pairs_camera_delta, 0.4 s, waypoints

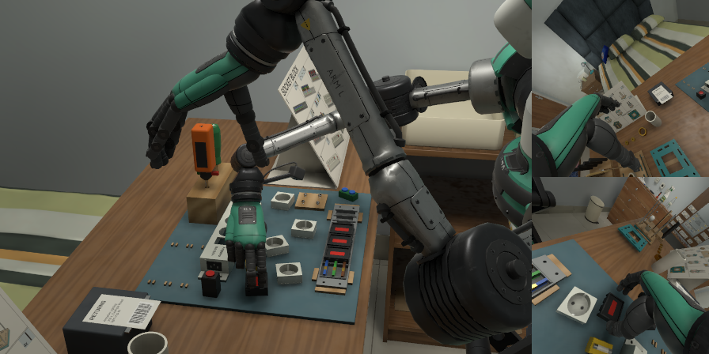R -18 184 1235, 3 89 45, 2 45 -89, 59, tips 15 10 124, 24 83 125, 6 84 125, -10 40 66, -21 39 60. L -63 -27 747, 3 89 46, 98 7 -19, 96, tips 15 12 123, 21 -106 124, 4 -106 125, -13 -107 122, -28 -104 102. Base. Camera 775, -3 -89 -45

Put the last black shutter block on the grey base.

R: position x=+0 y=+17 z=+9 rotation rx=+0.4 ry=+0.4 rz=+0.1 thumb thumb_x=+0 thumb_y=+0 thumb_z=+0 index index_x=+0 index_y=+0 index_z=+0 middle middle_x=+0 middle_y=+0 middle_z=+0 ring ring_x=+0 ring_y=+0 ring_z=+0 little little_x=+0 little_y=+0 little_z=+0 | L: position x=+1 y=+0 z=+0 | base forward=+0 left=+0 turn_left=+0.0
